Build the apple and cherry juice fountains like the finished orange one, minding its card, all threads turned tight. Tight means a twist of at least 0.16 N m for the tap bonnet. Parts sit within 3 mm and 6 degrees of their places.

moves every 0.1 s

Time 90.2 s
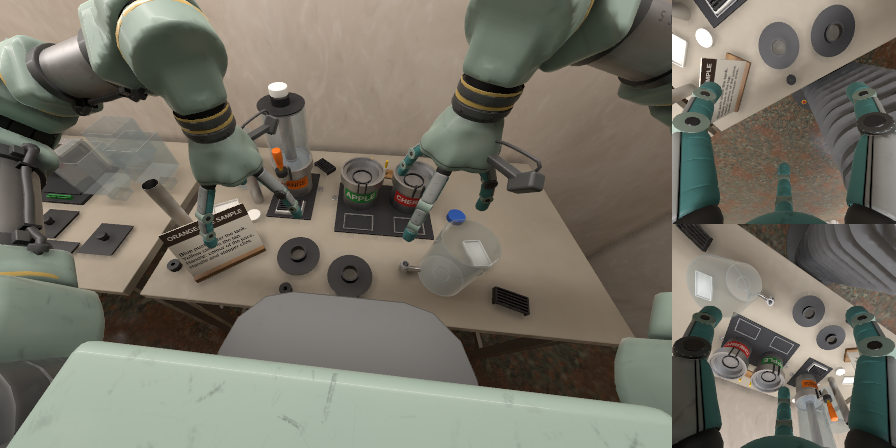C554 R540568313500600500401500510142t500418647i571541647m429541647e607527303 L463575314500600500600500490142t500582647i571459647m429459647e396535316

R500499499 L500499499
R500496499 L500496499
R500490498e500491500 L500490499e500491500
R500480498e500482500 L500480498e500482500
R500471498e500473500 L501471498e501473500
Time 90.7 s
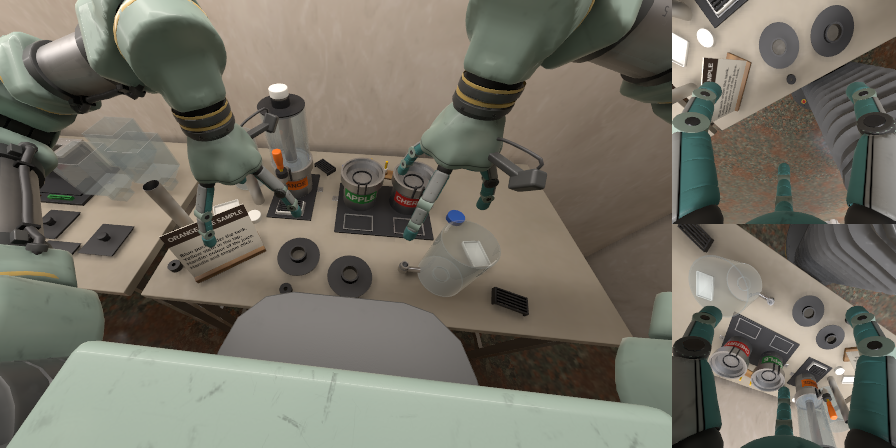C554 R540567313500600500400500510142t500418647i571541647m429541647e607527303 L463574314500600500600500490142t500582647i571459647m429459647e396534316

R500467498e500470500 L501467498e501470500
R500469498e500471500 L501469498e501471500
R500471499e500473500 L500471499e500473500
R501474499e500476500 L500474499e500475500
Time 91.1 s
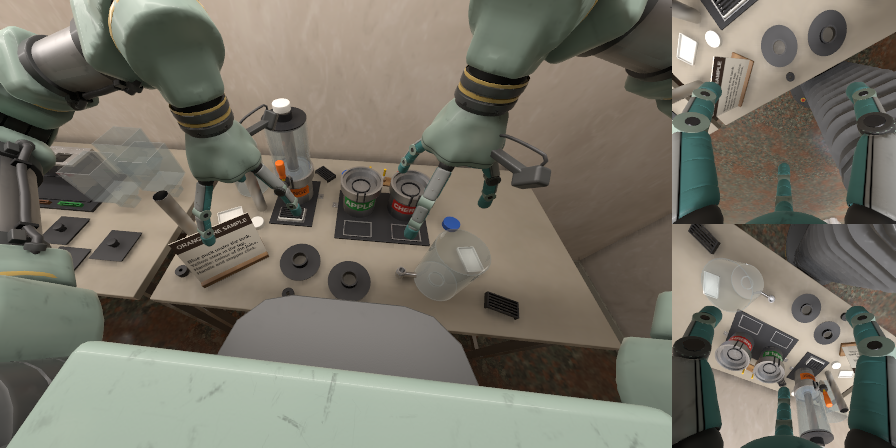C554 R540566313500600500400500510142t500418647i571541647m429541647e607526303 L463573314500600500600500490142t500582647i571459647m429459647e396534316

R501477499e500479501 L500477499e500478500
R500484499e501484501 L500484499e500484501
hold
hold
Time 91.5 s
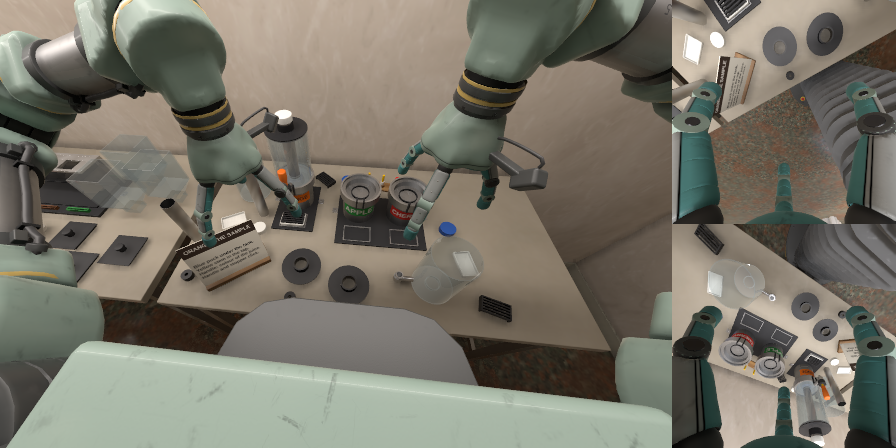C554 R540567313500600500401500510142t500418647i571541647m429541647e607527303 L463574314500600500600500490142t500582647i571459647m429459647e396535316

hold
hold
hold
hold
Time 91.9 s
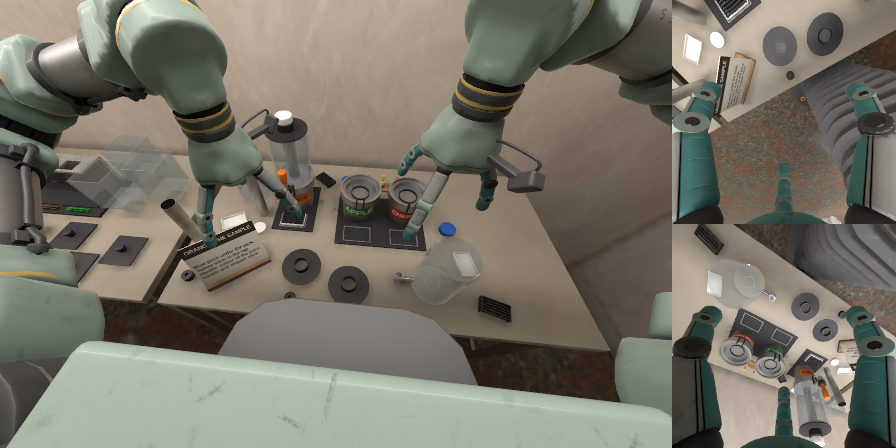C554 R540568313500600500400500510142t500418647i571541647m429541647e607527303 L463574314500600500600500490142t500582647i571459647m429459647e396535316

hold
B499500506
B499501516
B498501528
B497501539
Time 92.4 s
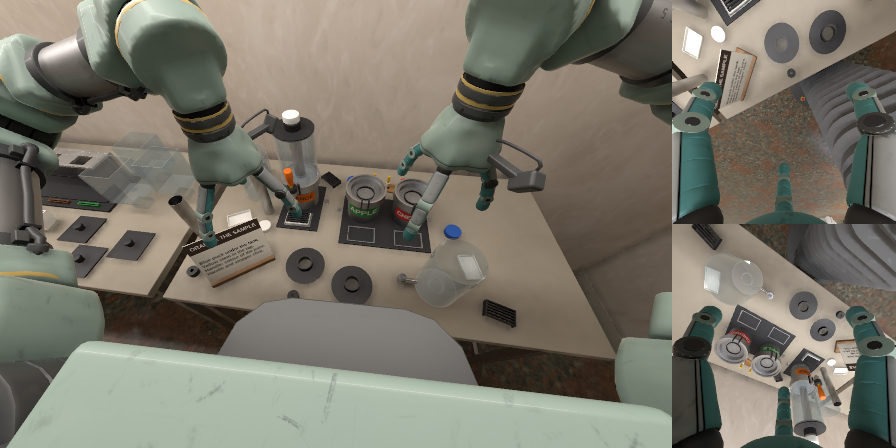C554 R540568313500600500400500510142t500418647i571541647m429541647e606527303 L463574314500600500600500490142t500582647i571459647m429459647e395535316

B495501550
B494502560
B494502567
B494502573
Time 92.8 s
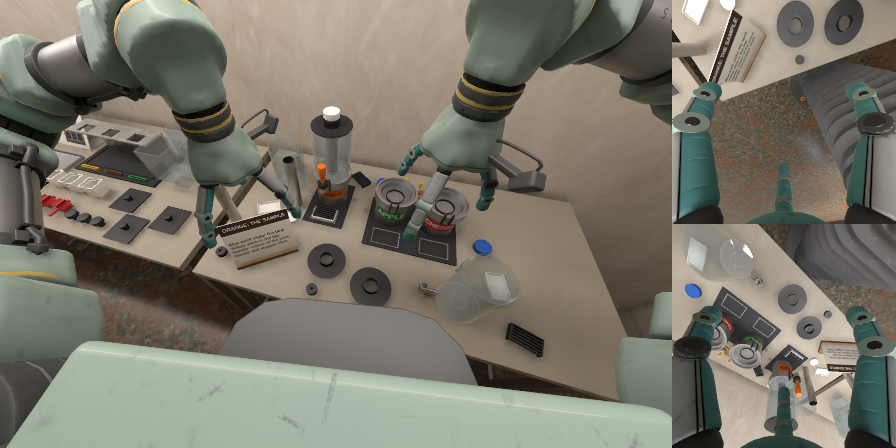C554 R540567313500600500400500510142t500418647i571541647m429541647e607527303 L463574314500600500600500490142t500582647i571459647m429459647e396535316

B493502578
B493503581
B493502582
B493502581
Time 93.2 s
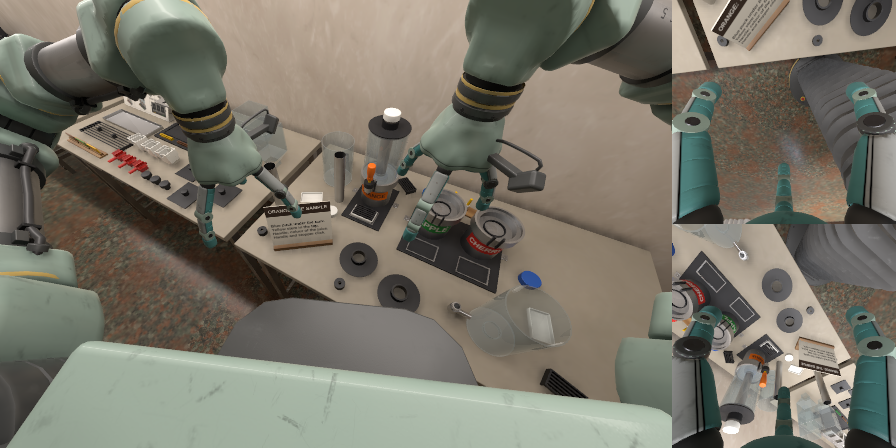C554 R540567313500600500400500510142t500418647i571541647m429541647e607527303 L463574314500600500600500490142t500582647i571459647m429459647e396535316

B493502578
B493503574
B494502568
B494502560
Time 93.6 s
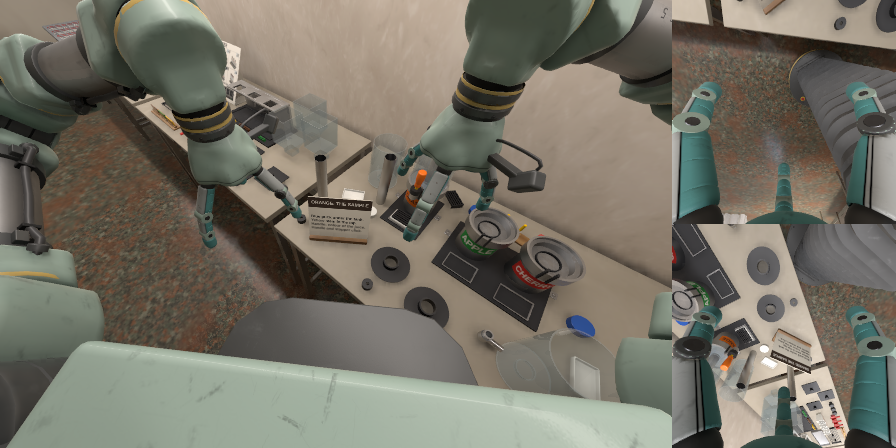C554 R540567313500600500400500510142t500418647i571541647m429541647e607527303 L463574314500600500600500490142t500582647i571459647m429459647e396535316

B495501551
B496501541
B498501530
B499501517
